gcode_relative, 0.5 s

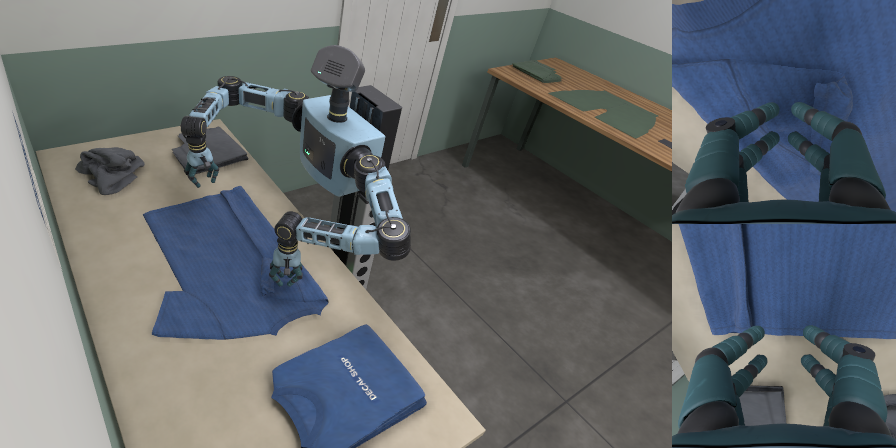R 442 -241 121, -9 0 -100, 100 1 -9, 39, tips 19 -28 131, 19 28 131, -19 28 131, -19 -28 131. L 370 268 43, 0 0 -100, 87 -49 0, 12, tips 19 15 130, 19 -13 129, -19 -13 129, -19 12 129. Base. Camera 902 1153 1148, -48 -60 -64, -84 54 12

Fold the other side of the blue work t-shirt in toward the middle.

T1 G91 G1 X0.0 Y0.0 Z0.0 A0.0 B0.0 C0.0 S39.5
T2 G91 G1 X6.9 Y-3.9 Z-13.6 A0.0 B0.0 C0.0 S14.5
T2 M100 (thumb) 0.0 1.6 2.0
T2 M100 (index) 0.0 -4.4 3.0
T2 M100 (middle) 0.0 -4.9 3.2
T2 M100 (ring) 0.0 4.6 3.0
